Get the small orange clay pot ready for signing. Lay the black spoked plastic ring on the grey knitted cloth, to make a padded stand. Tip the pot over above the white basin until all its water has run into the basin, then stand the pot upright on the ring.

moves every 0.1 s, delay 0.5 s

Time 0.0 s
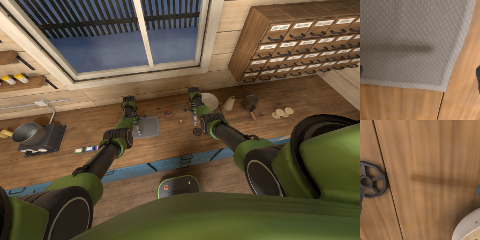C560 R527717380500600500481500598126t500425646i512574647m488574647e539631318 L419717360500600500519500402126t500575645i512426647m488426647e431631297

R500499498 L500499498
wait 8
R501498499t500501500i500499500m500499500 L502498498t500499500i500501500m500501500
R503497501502502501500t500509500i500491500m500491500 L508499499501498500500t500491500i500509500m500509500
R507496504503505502500t500512500i500488500m500488500 L516500500502494500500t500488500i500512500m500512500
R512495507505510505500t500511500i500489500m500489500 L529502500502490499500t500489500i500511500m500511500
R517493512507514507500t500510499i500490499m500490499 L542503501503485499500t500489500i500511500m500511500
R523491515509518510500t500505501i500496501m500496501 L556505501503481498500t500489500i500511500m500511500
R527489517510521511500t500501500i500499500m500499500 L566505501502477498500t500489500i500511500m500511500
R529488516511523513500t500504500i500497500m500497500 L572504499501475499500t500489500i500511500m500511500
R529487516511524514500t500515500i500489500m500489500 L575502498500473499500t500489497i500511496m500511496
R528487514511524515500t500501500i500500499m500500499 L575501497500473500500t500489493i500511492m500511492
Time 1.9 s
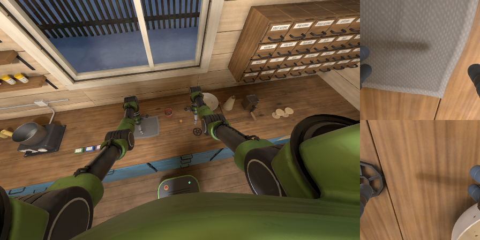C560 R529716382498600503487497599108t500436646i512562647m488562647e542632316 L424718360500600501525501403109t500564646i512438647m488438647e433632295

R527488512510523516500t500510500i500492500m500492500 L575501496499473500500t500488487i500513486m500513486
R525489511510522517500t500494499i500504499m500504499 L575500496499473500500t500488486i500512487m500512487
R524489510511522518500i500503500m500503500 L575500496499472500500t500489490i500511491m500511491
R523490509511521518500 L575499495499472500500t500489495i500510496m500510496
R522491508511521518500 L574499494499473501500t500498498i500501499m500501499
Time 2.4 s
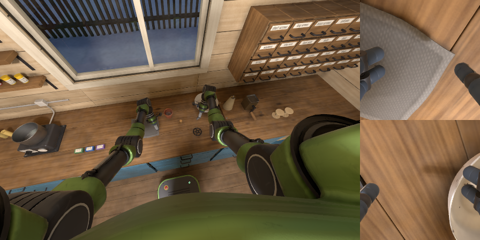C560 R540712390484596521521483596091t500446646i512554647m488554647e552638310 L452720361500600504556503417076t500547645i512454646m488454646e443638290

R521493507510521519500 L574498494499473500500t500492496i500506498m500506498
R520495507510521519500 L574497494499474499500t500498500i500501500m500501500
R521498506510521519500 L573496493500474498500t500493498i500506499m500506499
R521501505510521518500 L571495493501475498500t500500502i500501501m500501501
R520503504509519516500 L564495493502478498500t500497500i500503500m500503500
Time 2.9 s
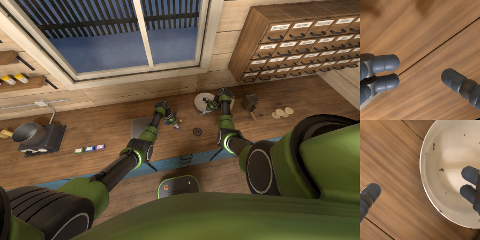C560 R551707396471585544557479579093t500445645i512555647m488555647e561644301 L486720360497600501585503448040t500529630i512473631m488473631e455639287

R517504502507517513500 L555495494502482498500t500502502i500499501m500499501
R512504501505513510500 L541495495502487498500t500501501
R508503500504509507500 L527496496501491498500
R504501500 L514497497
R501500499501502501500
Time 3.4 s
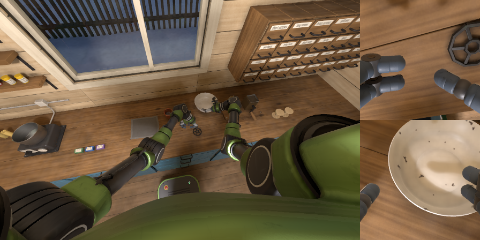C560 R561705401467568566584490553094t500444645i512555647m488555647e566647293 L519720357497600498599503486028t500523628i512478630m488478630e468637286

hold
hold
hold
L499499499
hold
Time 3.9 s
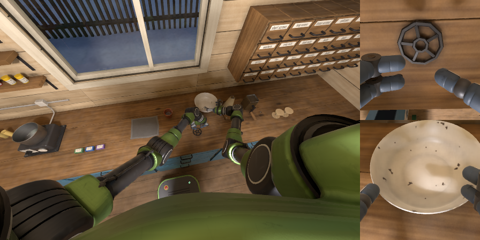C560 R566707402470557576593500536094t500444645i512555647m488555647e566649290 L537718356499600500600501506030t500524629i512477631m488477631e476634285

R499498498
R498497498
hold
hold
hold
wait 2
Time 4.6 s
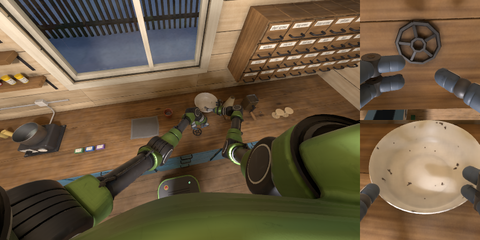C560 R567707402471557577594500535094t500444645i512555647m488555647e567649289 L537718356500600500600500506030t500524629i512477631m488477631e476634285

R499498499e500504501 Le499505499
Re500508499 L499498498e498510498
R499498498e499512498 Le498515496
Re499515498 Le498517497
Re499518498 Le498520497
Re499521498 Le498523497
Re499523498 Le498525497
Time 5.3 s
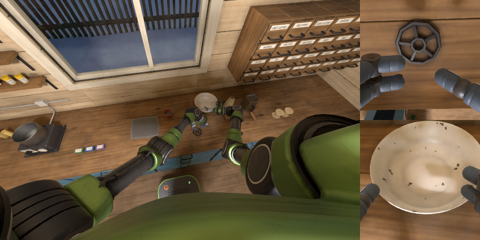C560 R566706402471557577594500535094t500444645i512555647m488555647e566649289 L537718356500600500600500506030t500524629i512477631m488477631e476634285

R499498499e499525498 Le498526497
Re499525499 Le499527498
Re500525499 Le499526499
Re500525500 Le499525500
Re500525501 Le500525500
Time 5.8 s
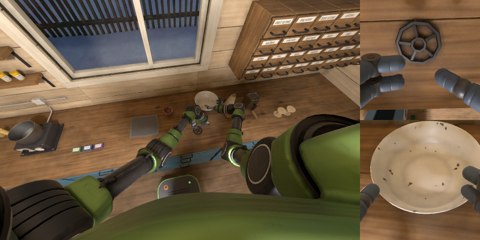C560 R566699402471557577594500535094t500444645i512555647m488555647e566650287 L537711356500600500600500506030t500524629i512477631m488477631e475636283

Re501525501 Le500525501
Re501524502 Le501524501
Re501522502 Le501521502
R499499499e501519502 Le501518502
Re501516503 Le501515502
